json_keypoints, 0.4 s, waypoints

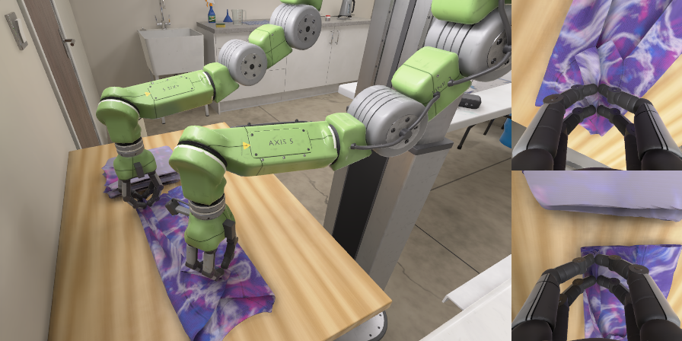R 553 -94 34, 0 0 -100, -97 -25 0, 0, tips 18 -9 144, 18 5 143, -18 7 144, -18 -9 144. L 423 177 50, 0 0 -100, -72 -70 0, 0, tips 18 9 144, 18 -6 143, -18 -8 143, -18 8 143. Base. Camera 465 533 518, -28 -78 -57, -94 33 1
{"right": {"points": [552.4, -94.2, 154.1, 562.2, -91.6, 34.2, 542.8, -96.6, 34.1], "thumb": [18.3, -8.9, 144.4], "index": [18.4, 4.7, 142.5], "middle": [-18.4, 6.6, 143.6], "ring": [-18.4, -8.9, 143.9]}, "left": {"points": [422.9, 176.6, 169.6, 415.5, 169.8, 49.6, 429.8, 183.8, 49.6], "thumb": [18.3, 8.5, 143.6], "index": [18.4, -6.3, 142.7], "middle": [-18.4, -8.1, 143.0], "ring": [-18.4, 7.8, 143.1]}, "base": [0.0, 0.0, 0.000]}

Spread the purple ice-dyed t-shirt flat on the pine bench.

{"right": {"points": [548.3, -95.9, 150.2, 558.1, -93.3, 30.2, 538.7, -98.3, 30.2], "thumb": [18.3, 13.8, 131.4], "index": [18.4, -23.1, 125.1], "middle": [-18.4, -24.2, 123.4], "ring": [-18.4, 23.0, 123.9]}, "left": {"points": [407.8, 173.3, 155.4, 401.7, 165.5, 35.4, 414.8, 180.7, 35.4], "thumb": [18.3, -12.3, 131.6], "index": [18.4, 21.1, 125.3], "middle": [-18.4, 21.6, 124.7], "ring": [-18.4, -21.9, 124.8]}, "base": [-0.1, 0.2, 0.000]}
